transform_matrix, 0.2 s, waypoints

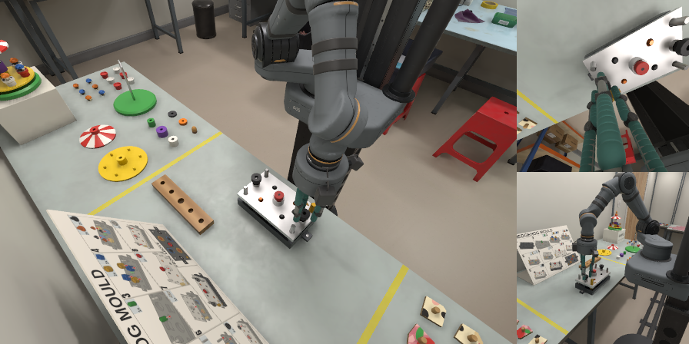R 363 173 98, 1 0 -100, 25 -97 0, 34. Base. Camera 694 293 657, -48 -41 -78, -67 74 3
matrix: 0.967 0.254 0.009 0.363 0.253 -0.967 0.005 0.173 0.010 -0.002 -1.000 0.098; gripper: 0.034
base: 0.000 0.000 0.000

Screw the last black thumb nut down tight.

matrix: 0.741 0.672 0.007 0.363 0.672 -0.741 0.000 0.173 0.005 0.005 -1.000 0.098
